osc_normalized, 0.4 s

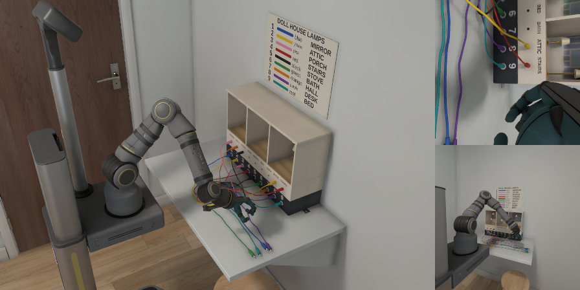R 444 -268 106, 32 -51 -80, 89 45 7, 9, tips 15 24 90, 15 55 92, 6 37 62. Base. Camera -234 -1272 1189, 40 74 -54, 88 -47 0

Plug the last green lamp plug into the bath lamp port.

[-0.152, -0.252, -0.215, 0.043, -0.113, -0.434, 0.78, 0.000, 0.000, 0.000, 0.000, 0.000, 0.000, 0.000, 0.000, 0.000, 0.000, 0.000, 0.000]
